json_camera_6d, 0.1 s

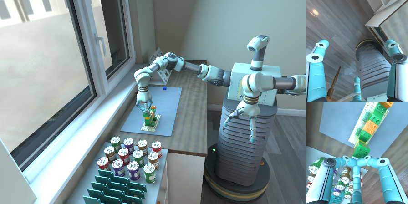R -47 57 1214, 6 85 52, 96 9 -27, 0, tips 0 -8 133, 7 3 134, -7 4 134. L 436 124 905, 7 85 51, -89 -17 41, 142, tips 0 82 147, 71 -41 147, -71 -41 147. Base. Camera 841, -7 -86 -51
{"right": {"position": [-0.047, 0.057, 1.214], "rotation": [0.280, -0.517, 0.809, 0.958, 0.093, -0.271], "gripper": 0.000, "thumb": [0.000, -0.008, 0.133], "index": [0.007, 0.003, 0.134], "middle": [-0.007, 0.004, 0.134]}, "left": {"position": [0.436, 0.124, 0.905], "rotation": [-0.444, 0.489, -0.751, -0.893, -0.175, 0.415], "gripper": 0.142, "thumb": [0.000, 0.082, 0.147], "index": [0.071, -0.041, 0.147], "middle": [-0.071, -0.041, 0.147]}, "base": [0.000, 0.000, 0.000]}

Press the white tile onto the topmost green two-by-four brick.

{"right": {"position": [-0.046, 0.061, 1.216], "rotation": [0.281, -0.517, 0.809, 0.958, 0.093, -0.272], "gripper": 0.000, "thumb": [0.000, -0.006, 0.132], "index": [0.003, 0.001, 0.131], "middle": [-0.003, 0.002, 0.131]}, "left": {"position": [0.436, 0.124, 0.905], "rotation": [-0.444, 0.489, -0.751, -0.893, -0.175, 0.415], "gripper": 0.142, "thumb": [0.000, 0.082, 0.147], "index": [0.071, -0.041, 0.147], "middle": [-0.071, -0.041, 0.147]}, "base": [0.000, 0.000, 0.000]}
